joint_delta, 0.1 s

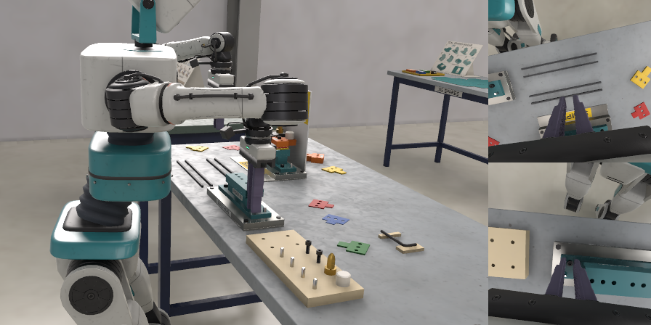R joints 98 28 -103 120 -89 79 -98, 343 -73 47, 0 0 -100, -18 98 0, 17. L joints 111 91 -93 129 -79 104 -130, 301 379 152, 0 0 -100, -17 98 0, 17. Torso joints 366. Base. Camera 88 -1388 546, 16 95 -28, 99 -15 5

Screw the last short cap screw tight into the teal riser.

R499498501501499502456483 L500500500500500500500500 B500500500
